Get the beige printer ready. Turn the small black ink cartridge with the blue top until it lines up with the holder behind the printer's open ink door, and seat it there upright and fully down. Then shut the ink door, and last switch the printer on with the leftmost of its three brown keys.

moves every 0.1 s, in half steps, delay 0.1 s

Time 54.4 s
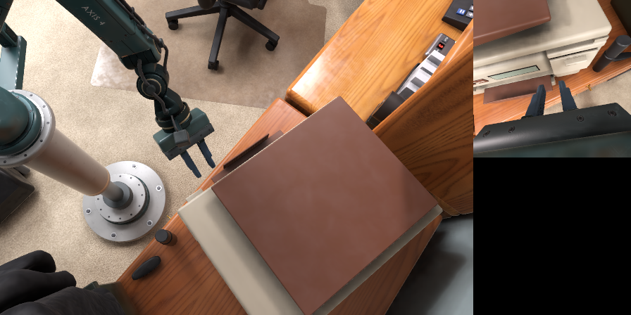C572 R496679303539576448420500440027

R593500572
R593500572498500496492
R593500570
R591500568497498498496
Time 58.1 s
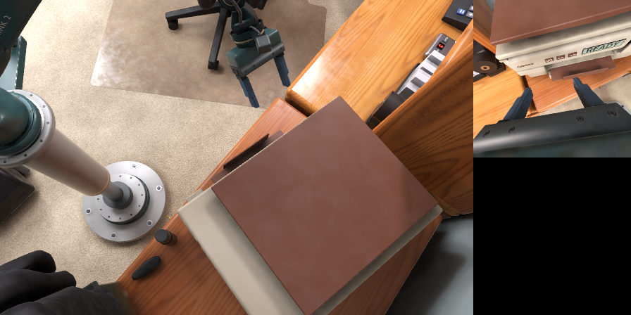C572 R528667341540575447420500440080

done
